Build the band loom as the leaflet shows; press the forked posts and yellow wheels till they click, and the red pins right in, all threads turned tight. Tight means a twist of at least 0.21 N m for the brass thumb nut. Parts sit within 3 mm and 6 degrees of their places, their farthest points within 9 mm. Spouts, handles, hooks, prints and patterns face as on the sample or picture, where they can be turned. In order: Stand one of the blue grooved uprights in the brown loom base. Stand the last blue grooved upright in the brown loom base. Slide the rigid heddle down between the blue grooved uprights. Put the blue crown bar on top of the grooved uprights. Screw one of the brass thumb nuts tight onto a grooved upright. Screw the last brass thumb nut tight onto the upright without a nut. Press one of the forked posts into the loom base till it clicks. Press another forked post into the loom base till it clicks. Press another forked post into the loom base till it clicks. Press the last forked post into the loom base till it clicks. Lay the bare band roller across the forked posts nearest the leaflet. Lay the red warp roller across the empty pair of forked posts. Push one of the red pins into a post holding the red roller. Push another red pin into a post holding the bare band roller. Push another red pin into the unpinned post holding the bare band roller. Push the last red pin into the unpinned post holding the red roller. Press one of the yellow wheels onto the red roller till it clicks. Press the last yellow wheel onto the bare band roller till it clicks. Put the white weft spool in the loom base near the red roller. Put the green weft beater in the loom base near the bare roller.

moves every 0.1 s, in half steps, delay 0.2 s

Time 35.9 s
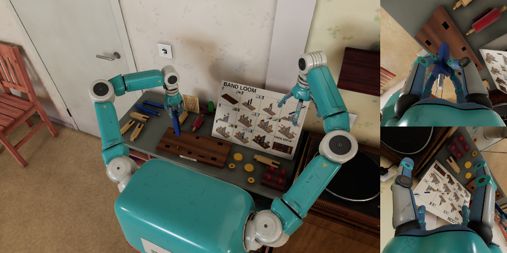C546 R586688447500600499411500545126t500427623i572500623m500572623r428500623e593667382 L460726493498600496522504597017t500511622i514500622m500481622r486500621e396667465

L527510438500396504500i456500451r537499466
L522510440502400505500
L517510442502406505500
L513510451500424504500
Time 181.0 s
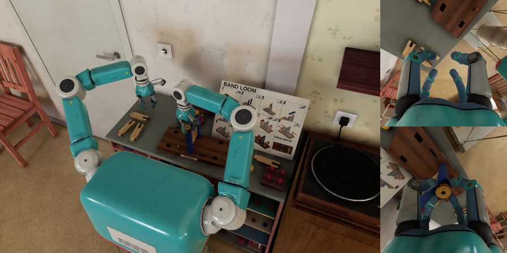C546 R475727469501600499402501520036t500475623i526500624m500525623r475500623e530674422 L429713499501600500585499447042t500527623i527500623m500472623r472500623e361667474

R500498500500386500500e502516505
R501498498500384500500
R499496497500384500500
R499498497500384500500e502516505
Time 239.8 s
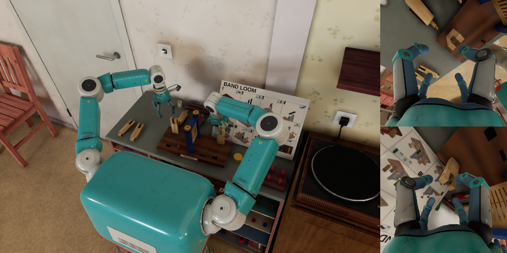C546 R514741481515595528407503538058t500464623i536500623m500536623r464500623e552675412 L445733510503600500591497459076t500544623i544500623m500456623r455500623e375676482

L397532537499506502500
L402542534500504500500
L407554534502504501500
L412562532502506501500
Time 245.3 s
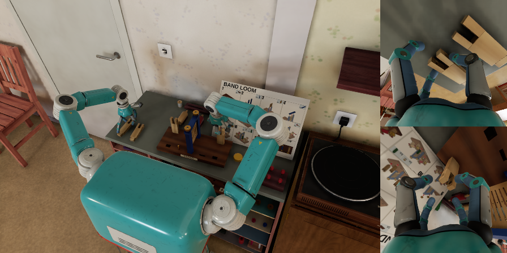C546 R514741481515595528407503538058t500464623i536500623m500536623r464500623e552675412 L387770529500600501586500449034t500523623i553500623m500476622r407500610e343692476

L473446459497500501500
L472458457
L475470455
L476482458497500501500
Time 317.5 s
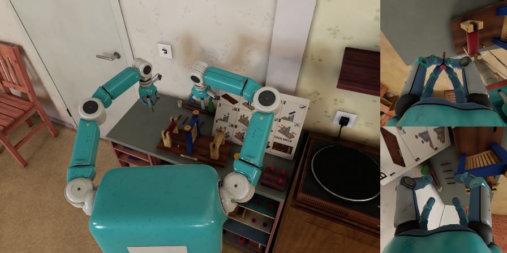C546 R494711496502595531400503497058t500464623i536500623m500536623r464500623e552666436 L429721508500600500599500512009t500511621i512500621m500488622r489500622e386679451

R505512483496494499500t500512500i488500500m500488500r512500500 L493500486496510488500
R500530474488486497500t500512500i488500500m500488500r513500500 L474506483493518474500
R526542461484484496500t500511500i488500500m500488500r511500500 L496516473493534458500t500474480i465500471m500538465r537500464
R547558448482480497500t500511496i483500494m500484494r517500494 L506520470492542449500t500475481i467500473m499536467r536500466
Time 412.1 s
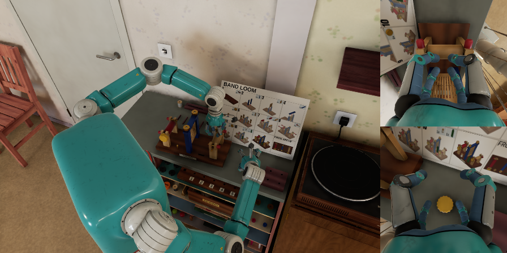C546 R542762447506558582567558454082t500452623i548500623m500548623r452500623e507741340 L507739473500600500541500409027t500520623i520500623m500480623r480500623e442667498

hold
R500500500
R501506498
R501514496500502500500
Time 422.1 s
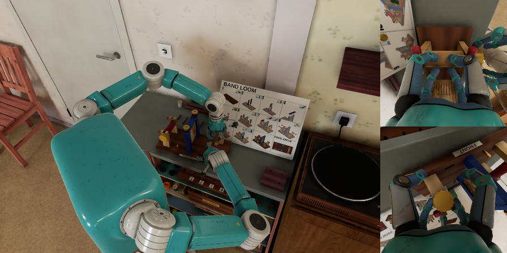C546 R498756450484570569484429569071t500452623i549500623m500536622r464500621e527716344 L508746472501600501541500409028t500520623i521500623m500479623r478500624e444671496

Rm500498500r502500500 Lm500504500r507500499
Rm500500501r500500501 Lr507500498
Rm500502501r498500501 Li486500496
R502498501m500504501r496500501 Lr508500498
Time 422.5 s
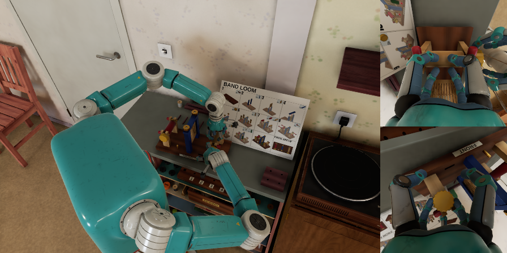C546 R498756450484570569484429569072t500452623i549500623m500537622r463500622e527716344 L508746472501600501540500409028t500520623i521500623m500479623r478500624e444671496

Rm500506500r495500500
Rm500507500r494500500 Lr508500497
Rm500507500r493500500 Lt500500499m500505499r509500497
R501502498m500506500r494500500 L496526499t500507500i492500497m500498499r503500497
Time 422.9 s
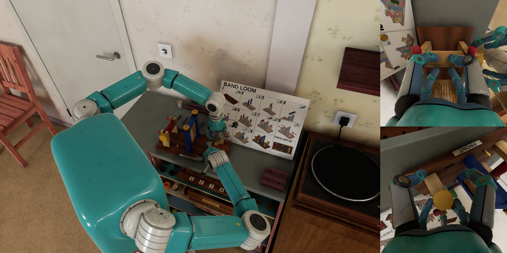C546 R498756450484570569484429568076t500452623i549500623m500541623r459500623e527716343 L508746472501600501540500409028t500520623i521500623m500479624r478500624e444671496

R496500488 L496514499t500513500i498500498m500492499r497500498
R494500478 L497496501497498503500t500511500i500500498m500490499r495500498
R490498472 L500472504497492501500t500505500i503500499m500490500r494500499
R486496471 L504448512501480498500i506500500m500495500r494500500
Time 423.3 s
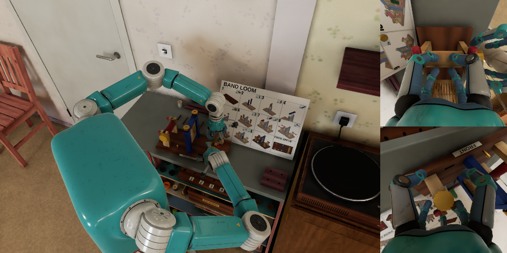C546 R497756449484570569484429568083t500452623i549500623m500548623r453500623e527716342 L508746472501600501540500408035t500526623i521500622m500477623r477500623e443671496

R485496473 L509440527501462498500i509500502r495500501
R491498479 L512444546499442497500i508500502
R496500490 L508452566500422496500
L498464581500410494500
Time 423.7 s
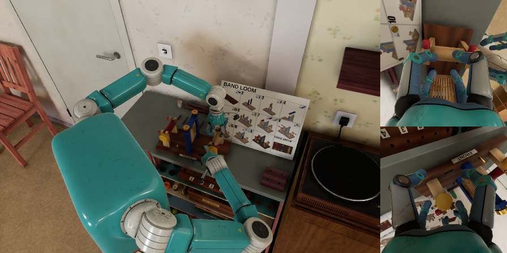C546 R495756443484570569484429568083t500452623i549500623m500548623r452500623e527717337 L509738476501600501554500416049t500531623i525500621m500469623r471500622e442667497

L484474588500406494500e467478528
L474486593500402494500e460478531
L466494592499402491500
L458500589497402490500
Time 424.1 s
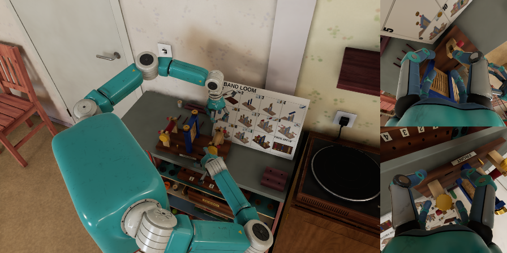C546 R495756442484570569484429568083t500452623i549500623m500548623r452500623e527717336 L509730492504600502594497465049t500531623i530500623m500469623r469500623e437662502

L454508589496402490500
L451514586496402490500
L447518584493402491500
L446520582494402489500
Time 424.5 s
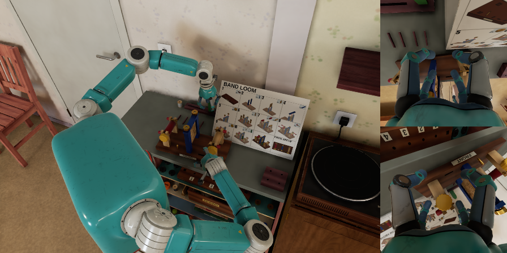C546 R495756442484570569484429568083t500452623i549500623m500548623r452500623e527717336 L502730510508600505595491529049t500531623i530500623m500469623r469500623e426659510

L445524579492402488500
L444528577492402488500
L443532574490402487500e456508519
L441536571489404485500e457508517
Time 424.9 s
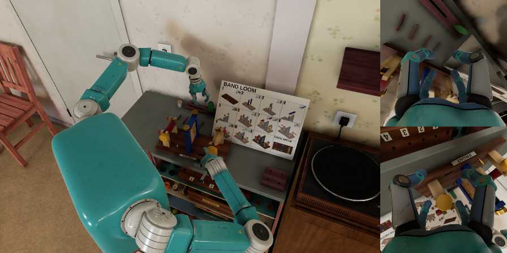C546 R495756442484570569484429569083t500452623i549500623m500548623r452500623e527717336 L490735529512599508550487586049t500531623i530500623m500469623r469500623e414661517

L440540569489404485500
L439544566488402487500
L438546564486402486500
L441548561485406483500
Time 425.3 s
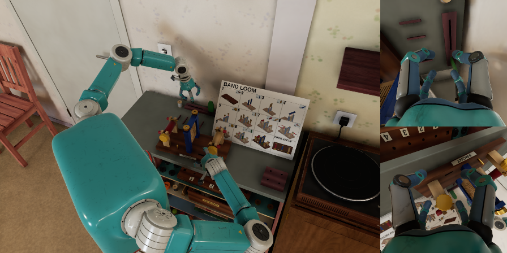C546 R495756442484570569484429569083t500452623i549500623m500548623r452500623e527717336 L476744547516598510469495595049t500531623i530500623m500469623r469500623e404663520

L444548555487412484500
L449544546488422487500
L460534536490436487500
L471524523493454491500
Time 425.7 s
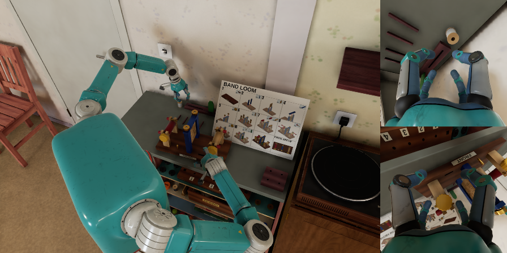C546 R495756442484570569484429569083t500452623i549500623m500548623r452500623e527717336 L463755560519597513415510552049t500531623i530500623m500469623r469500623e397668523

L485512511495478496500
hold
hold
L499496497
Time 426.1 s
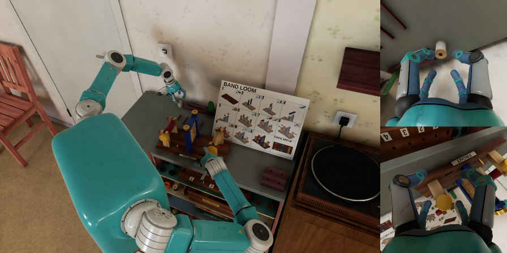C546 R495756442484570569484429569083t500452623i549500623m500548623r452500623e527717336 L456761566521597514404518519049t500531623i530500623m500469623r469500623e394671524

hold
hold
R497496497
R495496496
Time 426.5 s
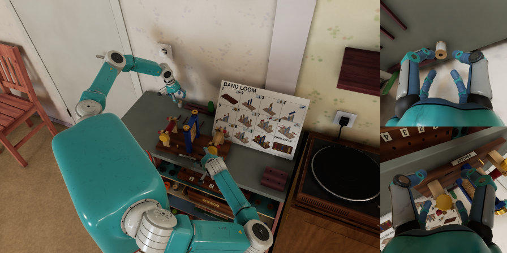C546 R495756442484570569484429569083t500452623i549500623m500548623r452500623e527717336 L456761566521597514404518519049t500531623i530500623m500469623r469500623e394671524

hold
hold
hold
L501504496503500499500
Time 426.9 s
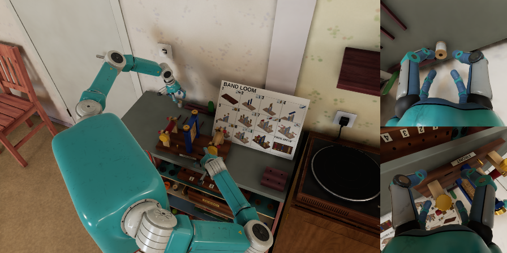C546 R494756441484570569484429569083t500452623i549500623m500548623r452500623e527717336 L456761566521597514404518519049t500531623i530500623m500469623r469500623e394671524

L503514493503502499500
L504526491
L503534493
L501532496
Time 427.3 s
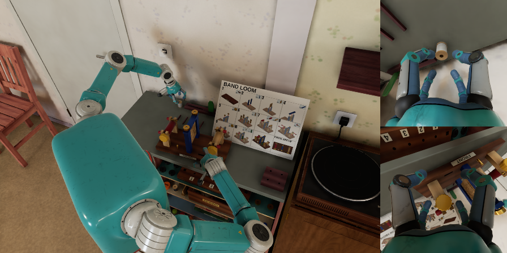C546 R494756441484570569484429569083t500452623i549500623m500548623r452500623e527717336 L457763565522596515404518520049t500531623i530500623m500469623r469500623e394672524

L500526500
L498514499
hold
hold
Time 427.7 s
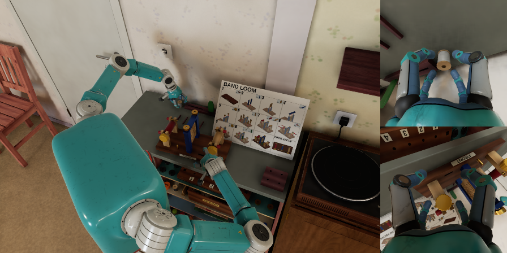C546 R494756441484570569484429569083t500452623i549500623m500548623r452500623e527717336 L458770564522596515404518520049t500531623i530500623m500469623r469500623e397676523

hold
hold
L500498500t500495500i496500500m500503500r503500500
Lt500488500i488500500m500511500r511500500
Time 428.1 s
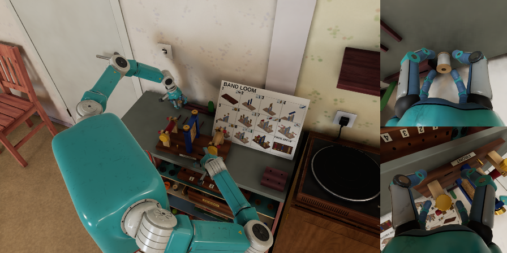C546 R494756441484570569484429569083t500452623i549500623m500548623r452500623e527717336 L457771564522596515404518520049t500531623i530500623m500469623r469500623e397677523

Lt500488500
L498498499t500489500i488500500m500511500r511500500
Lt500494500i495500500m500505500r505500500
Lt500499500m500499500r502500500
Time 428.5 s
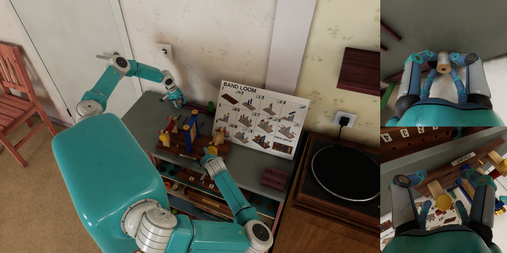C546 R494756441484570569484429569083t500452623i549500623m500548623r452500623e527717336 L458771564522596515404518520032t500521623i522500623m500476623r476500623e397677523

Lt500495497i493500496m500508497r507500497
Lt500490494i485500492m500515493r514500493
L498496499t500486492i480500489m500521489r520500489
L498484499m500519490r519500490
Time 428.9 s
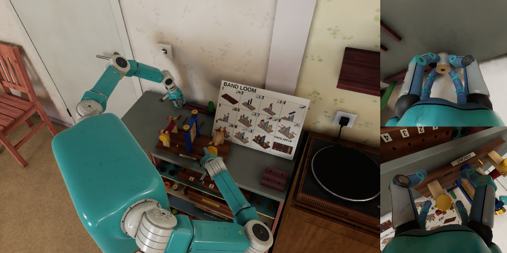C546 R494756441484570569484429569083t500452623i549500623m500548623r452500623e527717336 L457771564522596515404518520025t500517623i518500623m500479623r480500623e397677523

L499468497502504501500r518500491
L499454491504514501500t500488494i482500490
L498442484507528505500
L497434471512548509500
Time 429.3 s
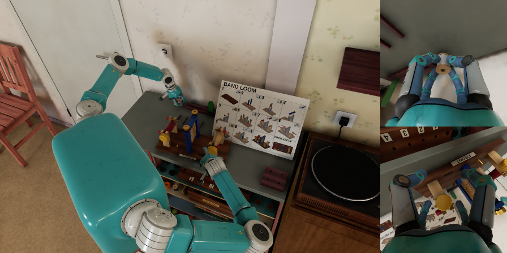C546 R494756441484570569484429569083t500452623i549500623m500548623r452500623e527717336 L457767564522596515404518523023t500516622i517500623m500480622r481500622e396675524

L495430459516568513500e475446497
L495428448519586516500
L496428440521596517500
L495432436523598518500
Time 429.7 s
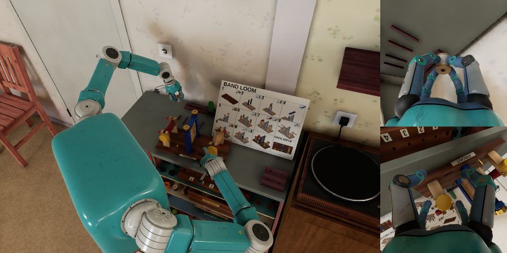C546 R494756441484570569484429568083t500452623i549500623m500548623r452500623e527717336 L457753557521597516421507561023t500516623i517500622m500480622r481500622e391665523

L494434433522600520500
L495438431520600519500
L495440431520600519500e480466490
L495444427520600521500e487466489
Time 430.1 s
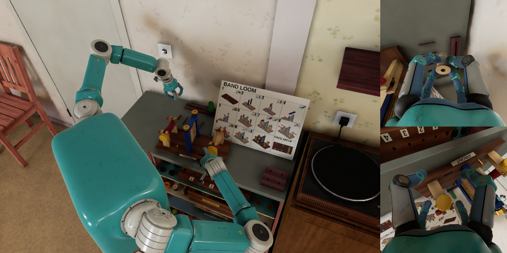C546 R494756441484570569484429568083t500452623i549500623m500548623r452500623e527717336 L457739543519597517485486598023t500516623i517500622m500480622r481500622e384656522

L494448424520600521500e491472490
L492452422520600521500
L493456420520600521500
R498498499 L495462416519600523500
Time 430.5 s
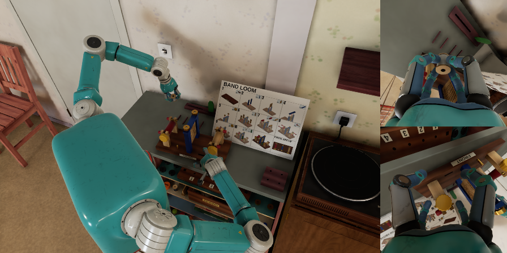C546 R494756441484570569484429569083t500452623i549500623m500548623r452500623e527718336 L456727527517597518558475578023t500516623i517500622m500480622r481500622e380649519

L495466414517600522500e514476491
L494474413517600522500e522474489
L492480411517600522500e532478489
L494488412516600524500e542480491
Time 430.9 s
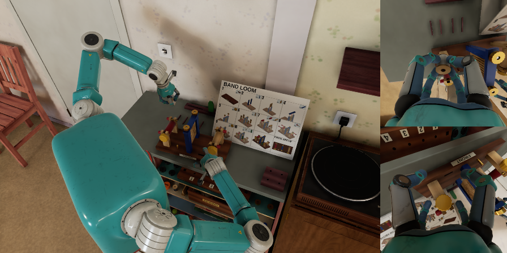C546 R494756441484570569484429569083t500452623i549500623m500548623r452500623e527717336 L455720509516597520598482512023t500516623i517500622m500480622r481500622e381644518

L494498412516598524500e552482488
L494510412515598523500e562484486
L494520413514600525500e571490483
L493530420514600525500e579496480
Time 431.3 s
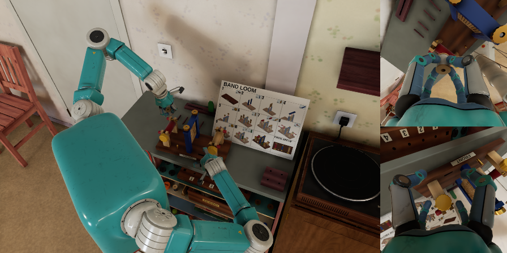C546 R494756441484570569484429569083t500452623i549500623m500548623r452500623e527717336 L454718489514597521580502440023t500516623i517500622m500480622r481500622e390640515

L495542427514600525500e587506477
L496552434514600525500e589514475
L495562442514598525500e593530472
L495570453512598524500e585536471
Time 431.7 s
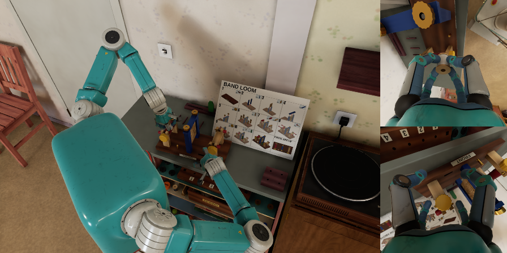C546 R494756441484570569484429569083t500452623i549500623m500548623r452500623e527717336 L454727472512597522515520403023t500516623i517500622m500480622r481500622e407639511

L496576462511598526500e581544470
L498578471511596526500e572546471
L499574480510588523500e561546471
L498560488508572518500e544538477
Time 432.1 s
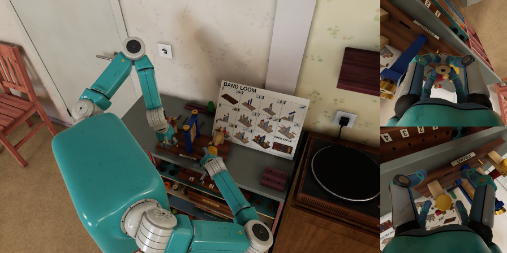C546 R494756441484570569484429569083t500452623i549500623m500548623r452500623e527717336 L453743462510597524442525422023t500516623i517500622m500480622r481500622e427646504

L499544493506554513500e530528484
L497524497501530507500e514516491
hold
hold
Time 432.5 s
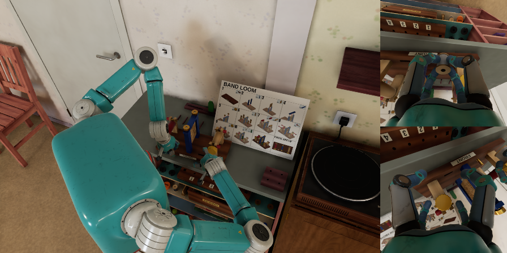C546 R494756441484570569484429569083t500452623i549500623m500548623r452500623e527717336 L453755460509597524411519458023t500516623i517500622m500480622r481500622e437654499

hold
hold
L504498510497500503500
L511498522494500504500
L515498534494500504500
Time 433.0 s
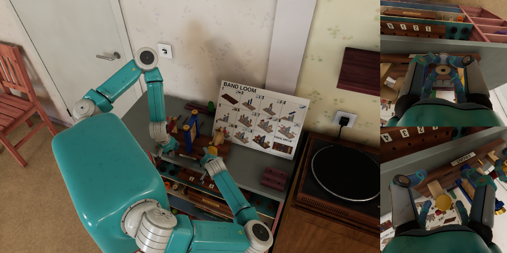C546 R494756441484570569484429569083t500452623i549500623m500548623r452500623e527717336 L453756460509597524409518462023t500516623i517500622m500480622r481500622e438655499

L519498544496500505500
L520498547
L517498543
L513502533
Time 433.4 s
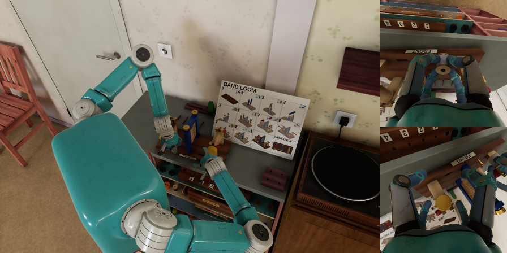C546 R494756441484570569484429568083t500452623i549500623m500548623r452500623e527717336 L456756467506598520409514462023t500516623i517500622m500480622r481500622e432653503

L507504520
L503504510
L501506503
L498510499
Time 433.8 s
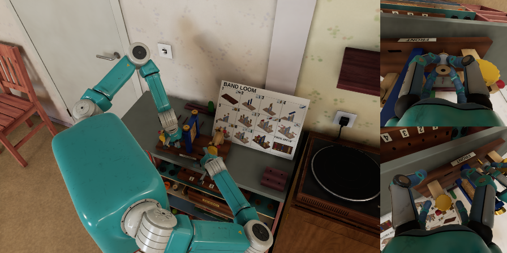C546 R494756441484570569484429569083t500452623i549500623m500548623r452500623e527717336 L459757475506598520409513462023t500516623i517500622m500480622r481500622e428653506

L499512497
L499518497
L499522497
L499522497498500499500i482499491r518499492
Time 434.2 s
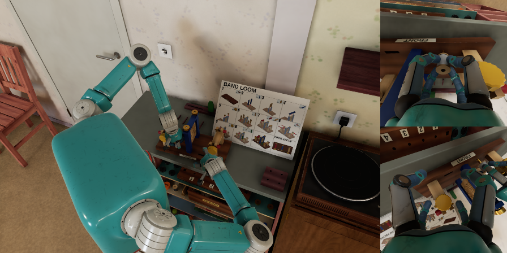C546 R494756441484570569484429569083t500452623i549500623m500548623r452500623e527717336 L460759475505598520409513462023t500516623i517500622m500480622r481500622e429655506

L501516498i482499491r518499491
L501508498i482499491r518499491
Li482499491r518499491
Li482499491m499518491r518499491
